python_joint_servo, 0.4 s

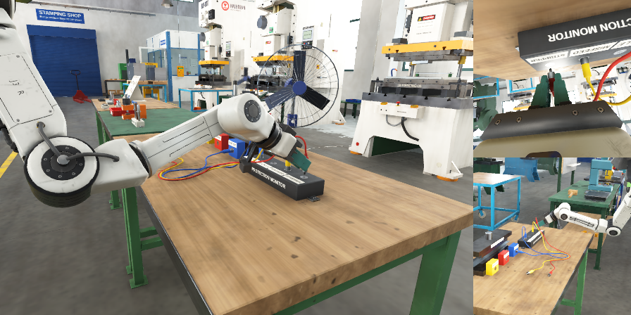R joints 88 37 -79 101 22 -54 19, 863 -368 82, 77 -23 -60, 29 96 1, 13. Torso joints 453. Base. Camera 248 -726 295, 70 66 -28, 69 -72 1
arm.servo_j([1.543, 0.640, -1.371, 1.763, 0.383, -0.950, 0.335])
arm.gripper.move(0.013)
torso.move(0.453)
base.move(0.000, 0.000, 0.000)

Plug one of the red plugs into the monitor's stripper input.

arm.servo_j([1.543, 0.618, -1.376, 1.729, 0.371, -0.914, 0.319])
arm.gripper.move(0.000)
